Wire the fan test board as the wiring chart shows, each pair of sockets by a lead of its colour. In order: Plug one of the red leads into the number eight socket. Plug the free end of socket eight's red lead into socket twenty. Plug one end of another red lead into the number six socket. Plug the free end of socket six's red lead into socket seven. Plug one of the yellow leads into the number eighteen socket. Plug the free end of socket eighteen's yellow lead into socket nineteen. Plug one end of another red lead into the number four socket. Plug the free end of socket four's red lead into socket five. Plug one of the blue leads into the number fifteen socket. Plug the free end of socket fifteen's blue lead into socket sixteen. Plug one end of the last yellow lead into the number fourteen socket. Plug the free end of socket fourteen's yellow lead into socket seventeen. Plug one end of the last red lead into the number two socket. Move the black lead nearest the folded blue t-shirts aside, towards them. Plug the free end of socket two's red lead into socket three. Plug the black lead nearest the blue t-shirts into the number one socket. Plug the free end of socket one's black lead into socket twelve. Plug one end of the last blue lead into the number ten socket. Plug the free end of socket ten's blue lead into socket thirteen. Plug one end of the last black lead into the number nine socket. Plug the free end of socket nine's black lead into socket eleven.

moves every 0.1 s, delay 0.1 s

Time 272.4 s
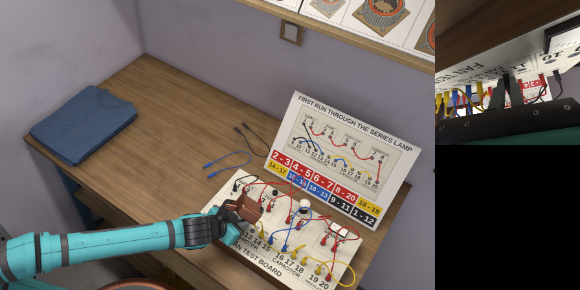C548 R519771412562562548439500579011

hold
R501500500500500500500
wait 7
R500500499500500500510
hold
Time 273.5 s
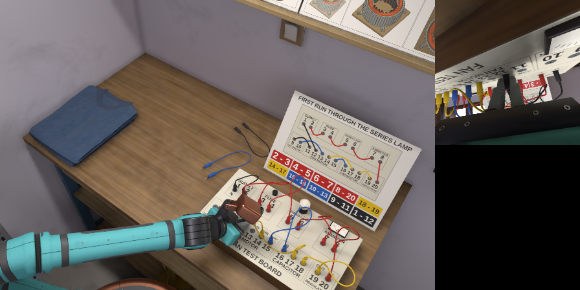C548 R519771412562562548439500579012

R500499499
R498493498500500501500
R494484495
R490470495
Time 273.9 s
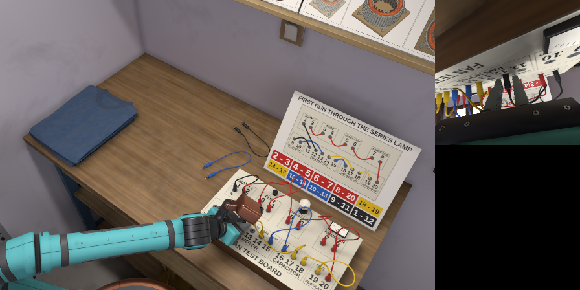C548 R519770412562562548439500579021

R487455497
R487444502500501501500
R487437508500501501503
R487440519
